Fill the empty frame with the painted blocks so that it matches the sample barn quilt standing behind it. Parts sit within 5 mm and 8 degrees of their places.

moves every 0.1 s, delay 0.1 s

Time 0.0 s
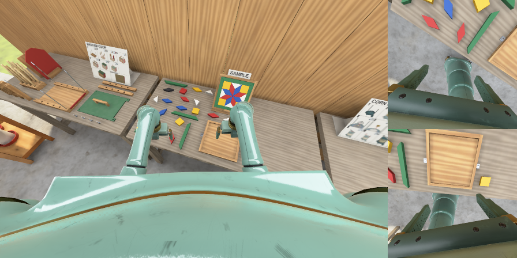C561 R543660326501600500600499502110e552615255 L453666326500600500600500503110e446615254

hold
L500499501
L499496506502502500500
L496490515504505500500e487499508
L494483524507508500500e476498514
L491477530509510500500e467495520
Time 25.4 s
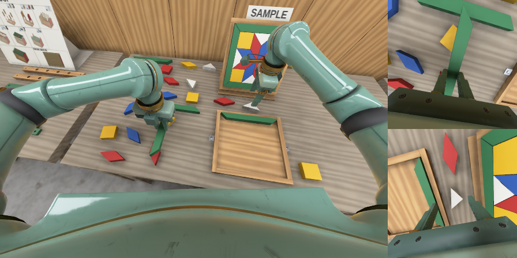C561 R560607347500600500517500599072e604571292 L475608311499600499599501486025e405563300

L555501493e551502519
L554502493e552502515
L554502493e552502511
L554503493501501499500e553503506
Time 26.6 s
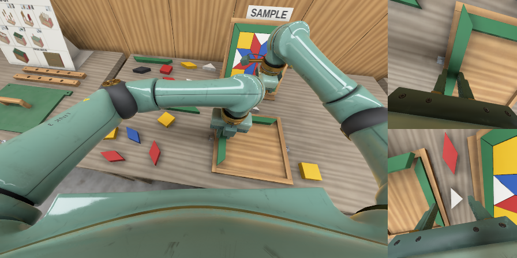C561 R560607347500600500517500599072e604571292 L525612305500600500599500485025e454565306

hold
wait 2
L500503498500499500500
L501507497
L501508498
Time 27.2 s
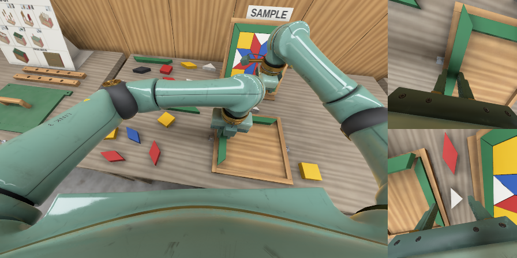C561 R560608347500600500517500599072e604571292 L526613305500600499599500486025e454566306

L500508499
L500506500
L501505501
L502504501
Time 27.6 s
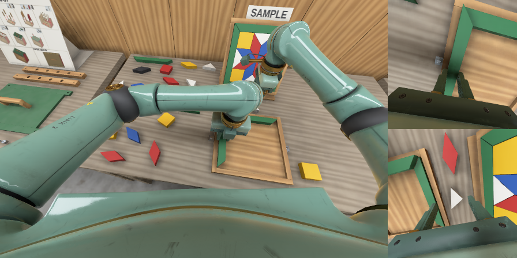C561 R560608347500600500517500599072e604571292 L526616305500600499599500486025e454568305

L501504500
L500504499
L499503499
L499504499
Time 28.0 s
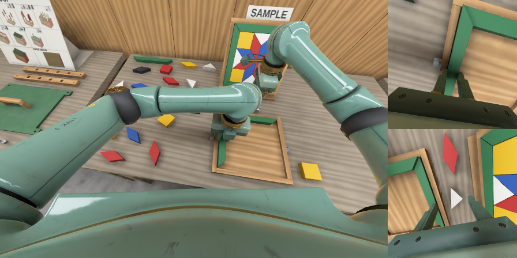C561 R560607347500600500517500599072e604571292 L526618305500600500599500486025e454569304

L498505499
hold
hold
hold
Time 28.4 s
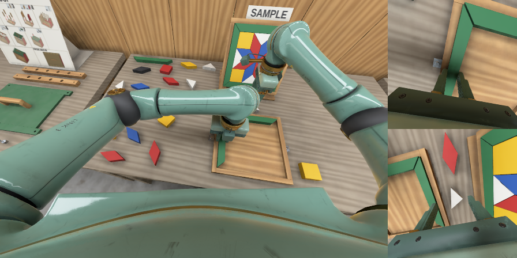C561 R560608347499600500517500599072e604571292 L526619305500600500599500486025e454570304

R486496503 L499501500500500500510
R471493506 L499499500500500500509
R457492510 L499489500
R450494512 L498480499500500500523
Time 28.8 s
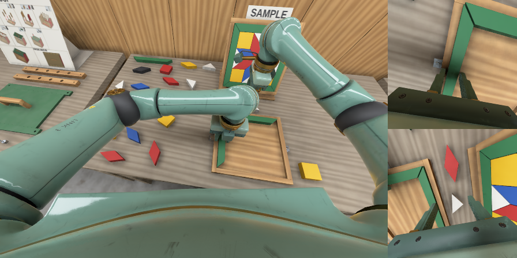C561 R549605349500600500517500599072e598569298 L526618305500600499599500486034e454569305

R445497513e455499523 L487480497e489488506
R444500513e451502520 L473485495500501500500e475492507
R443504513 L458487492500502500500e461493507
R444509513500500501500 L448488490500502501500e451491506
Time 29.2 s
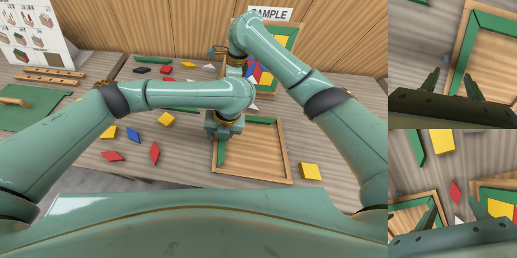C561 R527606355500600500517500599072e578569307 L516611303500600500599500485057e444564308

R445513513 L443490489500502501500e446492502
R447517512 L442494489e444495497
R454517510 L442498489499502501500e443499491
R462516508 L442503489499502501500e443502484
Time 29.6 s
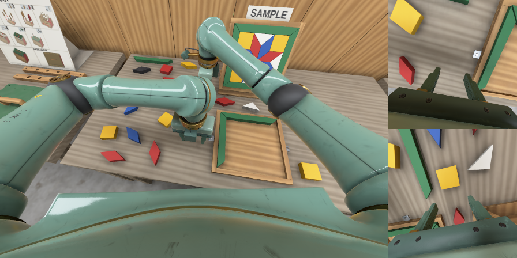C561 R505612360500600499517501599072e555569309 L492608299500600500598500482057e421563306

R473512506 L443507488499502501500e442506477
R483508504 L444510489e444508471
R492504502 L451513490499502501500
L459513492
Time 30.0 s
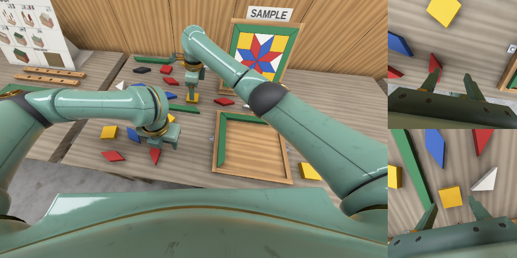C561 R497616362500600500517500599072e546568308 L469613295500600500598500480057e398566295

L471510494
L482506496
L491503498
L497501499
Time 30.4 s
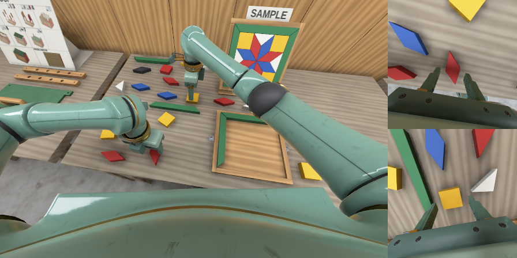C561 R497616362500600500517500599072e546568308 L460616293500600499598500479057e389567288

R500500499
hold
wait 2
R500506498
R500512497
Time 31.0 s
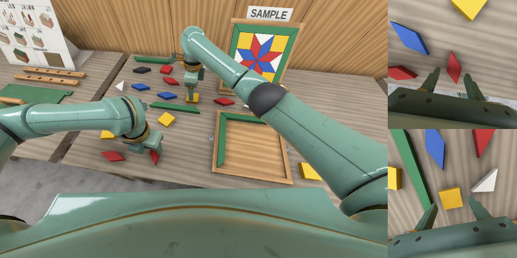C561 R497616362500600500517500599072e546569308 L460616293499600499598500479057e389567288

R500514497
R500511499
R500507499
R500503499
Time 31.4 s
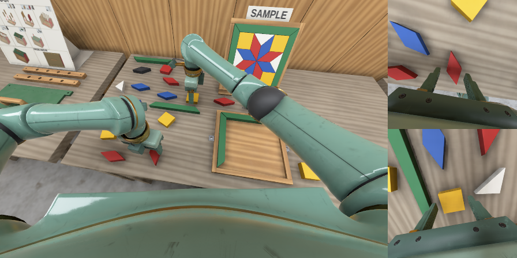C561 R497622361500600500517500599072e546571307 L460616293499600499598501479057e389567288

hold
hold
R500499500500500500460
R500499500500500500460
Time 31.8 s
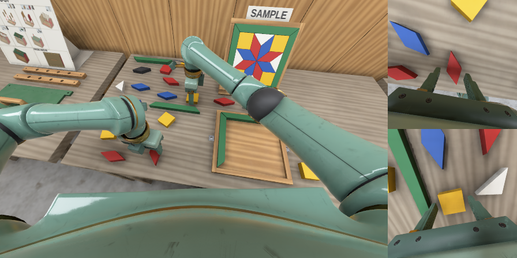C561 R497622361500600500517500599068e546571307 L460616293499600499598501479057e389567288

R500499500500500500460
R500500500500500500490
R500498499500500500490
R500488499500500500490
R502478499
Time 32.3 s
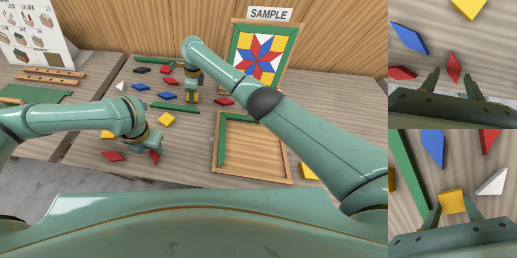C561 R497622361500600500517500599053e546570307 L460616293499600499598500479057e389567288

R507475493
R515480486
R526485477
R534489470
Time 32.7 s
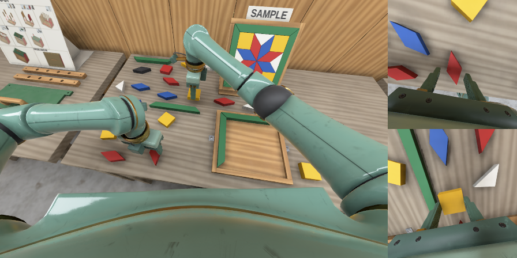C561 R501613358499600501517499599053e556572308 L460616293499600499598500479057e389567288

R538493465499500499500
R538496464
R537499464
R537501465
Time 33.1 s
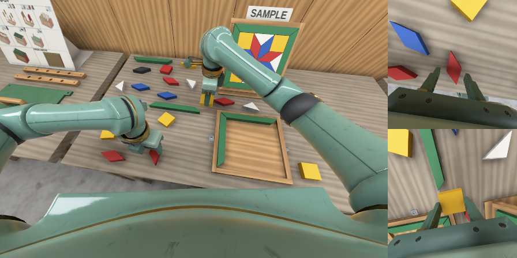C561 R516610344499600502517499599053e578574304 L460616293499600499598500479057e389567288

R538503465
R537505465
R533506469
R527506474499500499500e529504480
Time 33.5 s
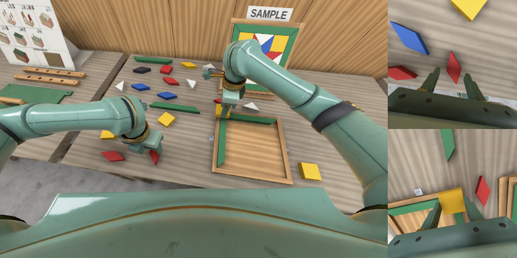C561 R531611330499600501517499599053e596575296 L460616293499600499598500479057e389567288

R519505481
R512504488
R506501494
R502500498
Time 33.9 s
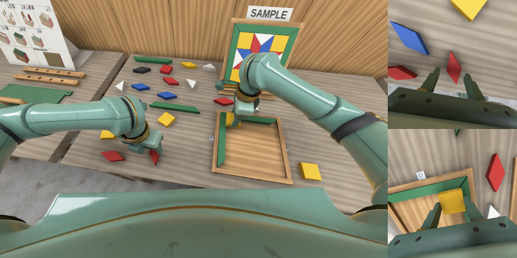C561 R538613323500600500517500599053e602576291 L460616293499600499598500479057e389567288

hold
hold
hold
R502503497 L502506500500501500500
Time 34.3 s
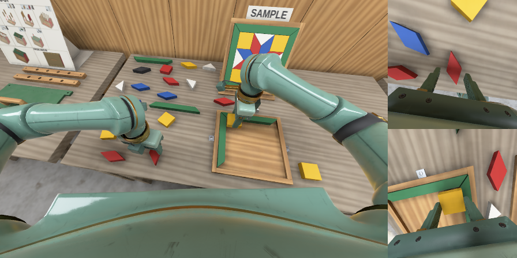C561 R539613323500600500517500599053e602576291 L460616293499600499598501479057e389567288

R503506495500501500500 L504512500
R502508496 L503514500
R500509499 L501511500
R499510501 L500507499
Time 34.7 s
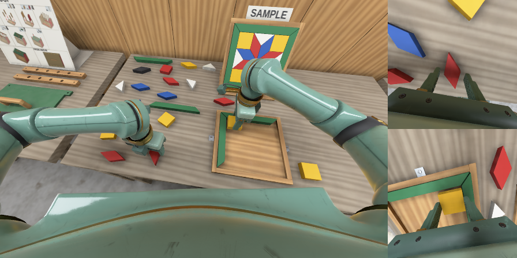C561 R539616322500600500518500598053e602578289 L461621293499600499598501478057e390571287

R498508501
R499505501
R499503501
hold
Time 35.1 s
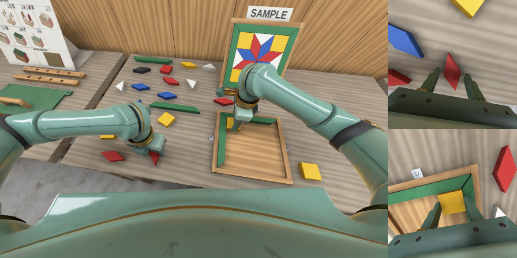C561 R539619323500600500518500598053e601580288 L461621293499600499598501478057e390571286

hold
hold
R500500500500500500510 L500500500500500500460
R500500500500500500509 L500500500500500500460
L500500500500500500462
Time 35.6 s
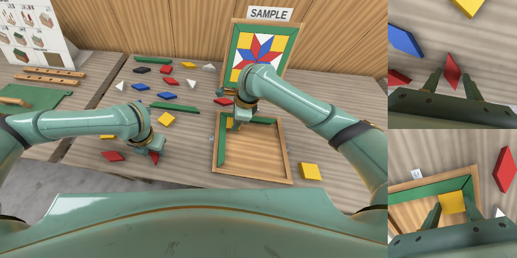C561 R539619323500600500518500598063e601580288 L461622293499600499598501478038e390571286

hold
R500494499 L500493499
R500484499 L499482499e499491505
R501481501500502500510 L499475502501497500500
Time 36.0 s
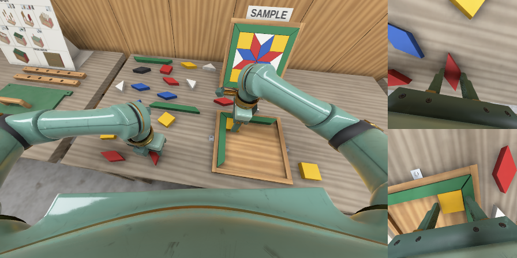C561 R539617323500600500518500598062e602578290 L461620293499600499598501478037e390569287

R503487503500506500500 L499476506500493500500
R504493505500510500500e502496501 L499479511500488500500
R505496507500514500500 L498482515500483500500
R506495508500516500500 L498486516500481500500
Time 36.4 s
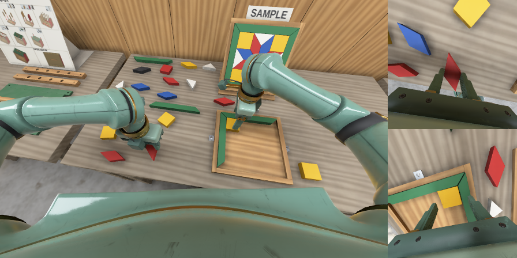C561 R540613324500600500528500596072e603574291 L461610296500600500600500491037e389562291

R506494508500517500500 L498491517500481500500
R506494508500517500500 L498495517500481500500
R507495508500517500500 L498497517500480500500
R507495508500516500500 L498499517500480500500
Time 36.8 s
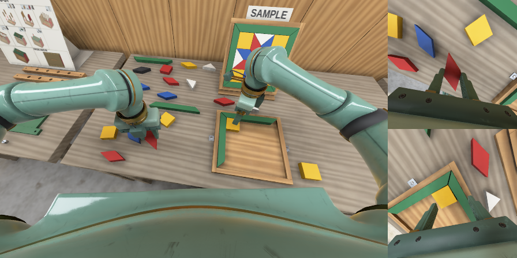C561 R543611328500600500551500586072e604571292 L460607303500600499598500519037e389557292

R506494508500516500500 L498500517500481500500e499501500
R505494508500516500500 L497501517501481500500
R505495507500514500500 L497503517501480500500
R505496505500510500500e501499500 L498503516501482500500
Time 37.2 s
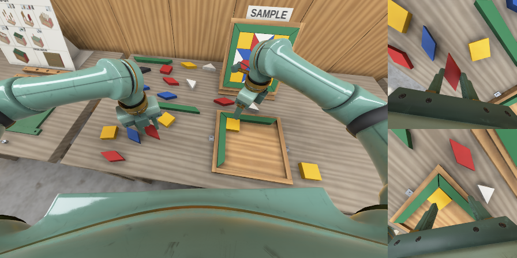C561 R545608332500600500570500572072e606567293 L459607311500600500589500546037e390557292

R503498503500507500500 L499503513500484500500
L499503510500488500500
L499502507501492500500
L499501504501495500500
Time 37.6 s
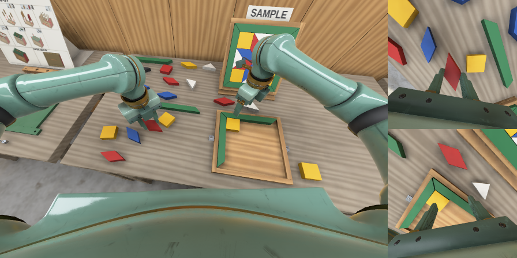C561 R546608333500600500575500566072e606567293 L458608316500600499577501564037e390556293

hold
L500499500
hold
hold
hold
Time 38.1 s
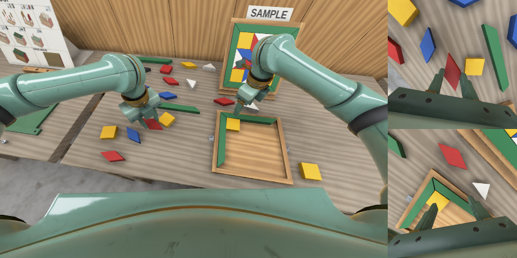C561 R546608333500600500575500566072e606567293 L458609317500600500575500566037e390556293

hold
B500500495
B501500485
R501499500 B501500474
B501500463
B501500453
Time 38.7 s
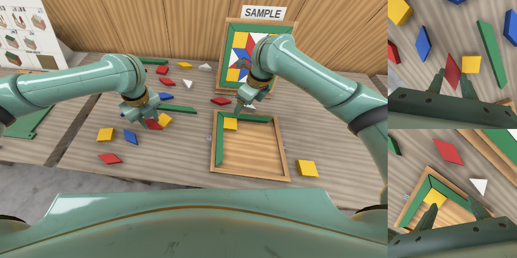C561 R546608333500600500575500566072e607567291 L458609317500600500575500566037e391556295

B502500445
B502500437
B502500430
B502500424
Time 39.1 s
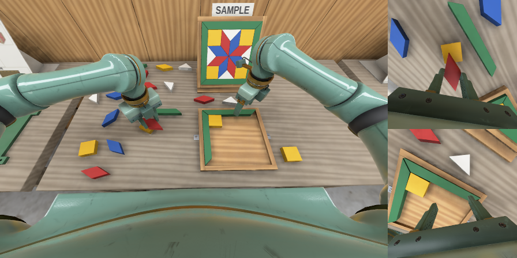C561 R546608333500600500575500566072e608567290 L458609317500600500575500566037e392556296

B502500421
B502500418
B502500418
B502500418
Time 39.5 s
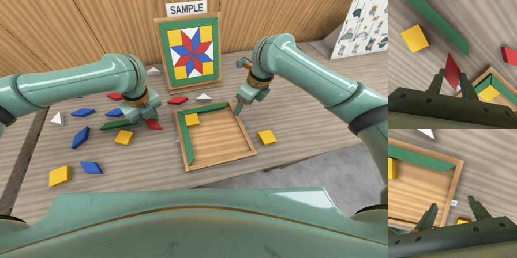C561 R546608333500600500575500566072e608567290 L458609317500600500575500566037e392556296

B502500421
B503500425
B502500430
B502500437
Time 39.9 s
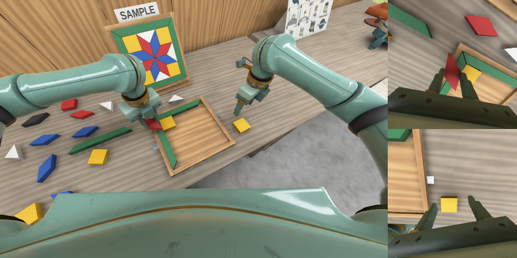C561 R546608333500600500575500566072e607567290 L458609317500600500575500566037e392556296

B502500445
R500499499500501500500 B501500454
B501499464
B501500474
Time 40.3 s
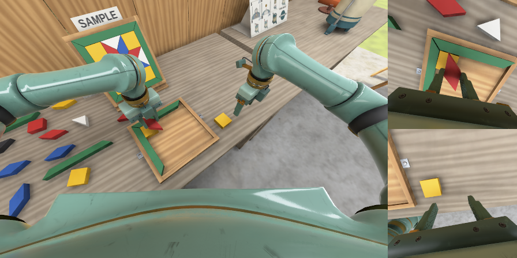C561 R546608333500600500576500565072e607567292 L458609317500600500575500566037e391556294

B500500485
R499500500
hold
hold
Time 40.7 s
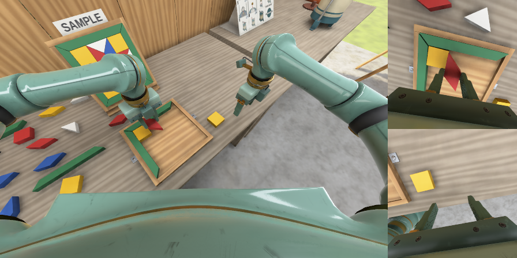C561 R546608333500600500576500565072e606567293 L458609317500600500575500566037e390556293

hold
R489498498 L499506499
R477498496 L498512499500499500500
R465502494 L498510499
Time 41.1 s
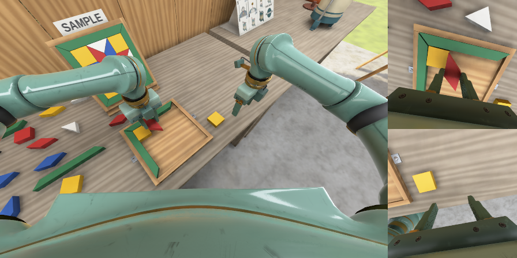C561 R542607332500600500576500565072e603567295 L458611317500600500575500567037e390558293

R460508493
R459516493500499500500e469516511
R463521494
R474518495
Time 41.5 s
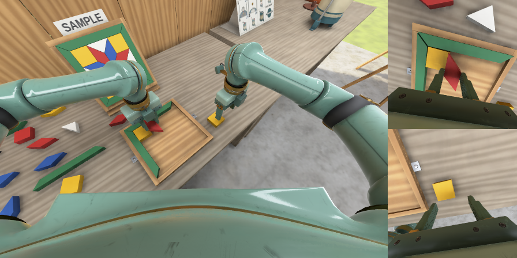C561 R525613330500600500575500566072e591572300 L458612317500600500574500567037e390559292

R485511497 L500500500
R494505498500500501500
hold
hold
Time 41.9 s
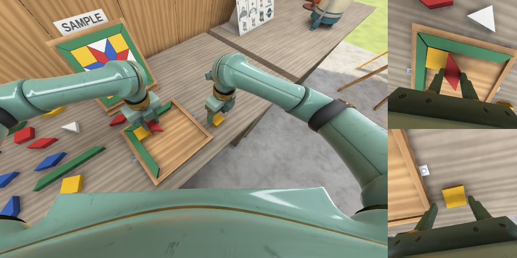C561 R521617329500600500575500566072e587574300 L458612317500600500574500567037e390559292

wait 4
R501499499
hold
hold
hold
L503501500
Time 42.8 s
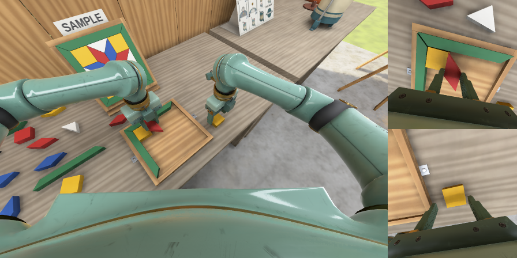C561 R522616329500600500575500566072e588574300 L458612317500600500574500567037e390559292

L506503501
L505507500
L502510499
L499510499
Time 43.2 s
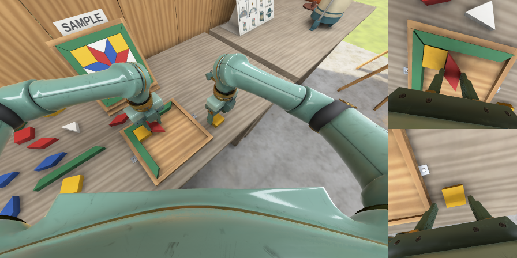C561 R522616329500600500575500566072e588574300 L459615317500600500574500567037e391560293

L497508499
L497506499
hold
L499501500
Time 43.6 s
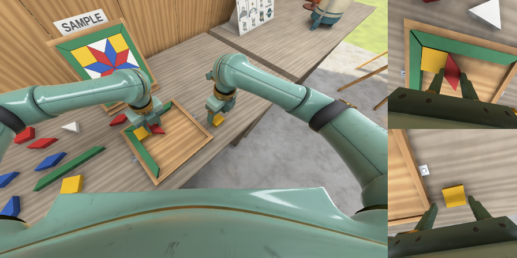C561 R522616329500600500575500566072e588574300 L458618317500600500574500567037e391562292

L500500500
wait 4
L500499499
hold
hold
hold
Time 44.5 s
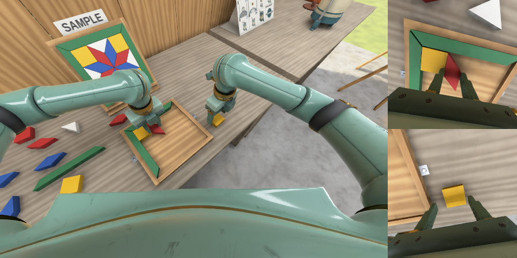C561 R522616329500600500575500566072e588574300 L458618317500600500574500567037e391562292

L500499500500500500510
L500499500500500500509
hold
hold
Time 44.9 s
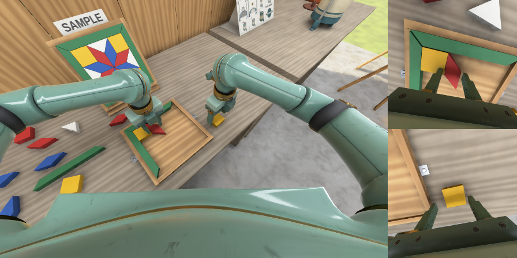C561 R522616329500600500575500566072e588574300 L458618317500600500574500567046e391562292

R501499500 L500494499
L500484499
R502499500 L494480497500502500510
L482486492500505500500
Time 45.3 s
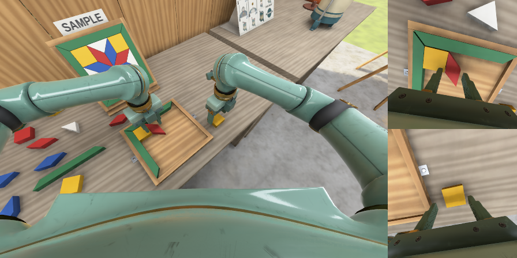C561 R522616329500600500575500566072e588574300 L458613316500600500575500566056e390559292

L467492486500509500500
L456493482500511500500e464495464
L450492479500513500500e462493455
L448493478499514500500
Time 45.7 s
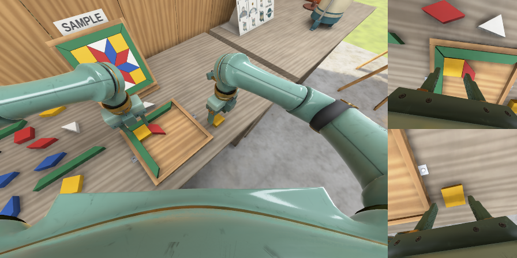C561 R522616329500600500575500566072e588574300 L441609310500600501584499554056e376556278

L448494479499514501500
L447495479500514501500
L447496478500514500500
L447497478499514500500
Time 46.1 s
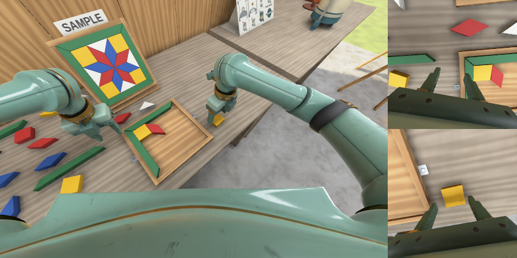C561 R522616329500600500575500566072e588574300 L419607301500600501594499535056e363548254

L448498478499514500500
R500500500 L448499479500514501500
L448500479500514501500
L448501479500514500500
